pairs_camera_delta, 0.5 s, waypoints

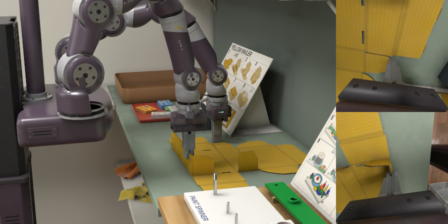R 59 119 1601, 2 97 25, -98 7 -19, 2. L 163 92 1875, 2 96 27, -21 -26 94, 0. Base. Camera 584, -2 -97 -26

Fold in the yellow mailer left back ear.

R: position x=+0 y=+5 z=+1 rotation rx=+0.1 ry=-0.1 rz=+0.3 grip=-2 | L: position x=+3 y=-24 z=-19 rotation rx=-0.4 ry=+0.2 rz=+0.0 | base forward=+0 left=+0 turn_left=+0.0
